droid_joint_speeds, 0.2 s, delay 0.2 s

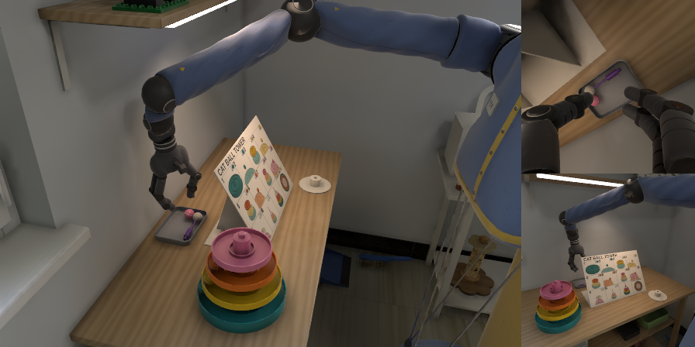R joints 99 1 -127 54 -74 29 99, 949 -37 142, -10 -12 -99, 72 67 -16, 47, tips 0 -35 177, 15 34 178, -15 34 178. Torso joints 721. Camera 584 960 827, 11 -86 -50, -99 -14 2

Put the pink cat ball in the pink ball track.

[-0.09, 0.18, 0.03, 0.03, 0.10, -0.10, 0.12, 0.69, 0.000, 0.000, 0.000, 0.000, 0.000, 0.000, 0.000, 0.000, 0.000, 0.001]
